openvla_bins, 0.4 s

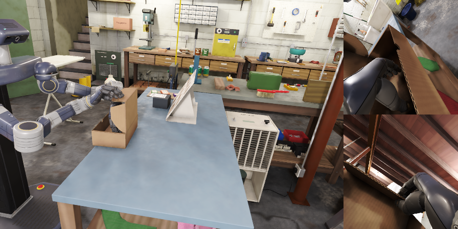R -240 -87 1052, 97 26 2, 25 -89 -38, 0, tips 15 39 124, 19 52 125, 4 52 124, -13 51 121, -28 51 109. L -296 77 1213, 18 92 35, 2 -36 93, 80, tips 13 2 124, 19 -94 126, 4 -93 126, -13 -95 121, -27 -93 108. Base. Camera 575, 7 -92 -38

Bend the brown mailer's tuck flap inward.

130 121 124 130 121 145 0 125 107 137 128 140 132 127 135 130 127 134 130 128 130 128 128 128 128 128 128 128 207 128 128 128 128 128 128 128 128 128 128 128 128 128 128 128 128 128 128
